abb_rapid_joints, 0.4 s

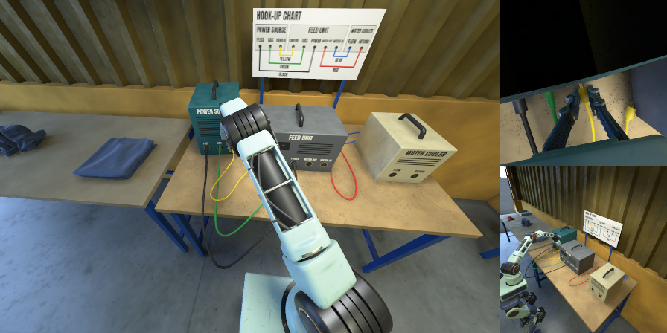R joints -35 60 -19 58 14 48 11, 695 303 66, 29 5 -96, 16 -99 0, 18. Torso joints 345. Base. Camera 0 143 662, 69 7 -72, 10 -100 0
MoveAbsJ [-35.1,59.7,-18.5,58.0,14.4,48.1,10.7], vmax, fine, tool0;
g_MoveTo 18.2;
Set_torso [345.4];
Set_base [0.0,0.0,0.0];

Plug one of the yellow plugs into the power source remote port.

MoveAbsJ [-34.3,61.3,-18.4,54.5,14.4,49.6,10.7], vmax, fine, tool0;
g_MoveTo 0.0;
Set_base [0.1,0.0,0.0];
